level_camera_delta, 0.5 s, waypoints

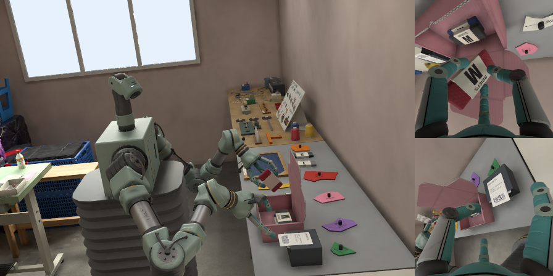R 124 723 1259, 74 57 35, -52 82 -25, 117, tips 0 -15 146, 80 46 142, -80 47 142. L 182 763 1616, 61 71 -36, 10 38 92, 47, tips 0 15 146, 35 -19 149, -35 -19 148. Base. Camera 934, -3 32 95, 99 11 0

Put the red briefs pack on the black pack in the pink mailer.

R500500500499499501499t500500500i500499500m501499500 L509509452579553459486t500500500i495501499m506501499 B500500500
